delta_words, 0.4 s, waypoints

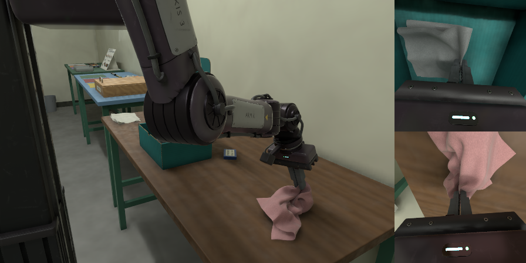R 278 373 640, 36 93 9, -65 18 74, 2. L -102 392 1044, 0 100 0, -48 0 88, 4. Base. Camera 446, 0 33 94, 100 0 0

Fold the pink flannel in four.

R right 22 down 25 away 12 tipaway 1 cw 3 tipleft 1 open 2 L left 8 down 15 away 13 tipaway 0 open 2 B500500500
